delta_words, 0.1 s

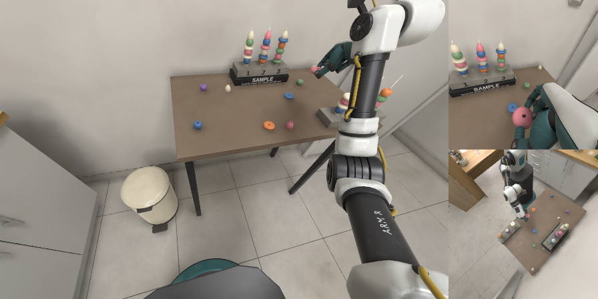R 311 243 521, -40 89 20, 45 0 89, 21, tips 17 21 107, 17 71 108, 6 44 66, -10 41 59, -21 41 53. Base. Head -14 37. Camera 409, 5 79 61, 100 -6 0

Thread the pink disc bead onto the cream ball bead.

R right 56 up 20 near 9 cw 6 close 15t500503499i500496499m500500500r500500500l500499500 B500500500
